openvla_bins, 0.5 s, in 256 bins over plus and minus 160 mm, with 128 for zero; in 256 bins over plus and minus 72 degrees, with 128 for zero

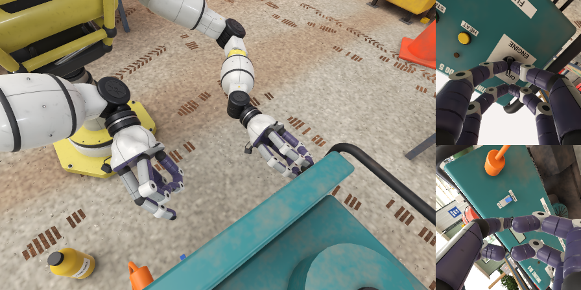R -125 171 596, 48 88 -4, 17 -5 98, 0, tips 0 1 235, 29 18 173, -29 18 173, -29 -18 173. L 274 75 766, 58 69 -43, 64 -5 77, 4, tips 28 16 233, 29 -14 233, -29 -9 233, -29 10 233. Camera 1197, 4 -56 -83

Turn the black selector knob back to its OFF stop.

128 128 128 128 128 128 0 128 128 128 128 128 128 128 128 128 128 128 128 131 129 134 111 108 141 0 128 128 128 128 128 128 128 128 128 128 128 128
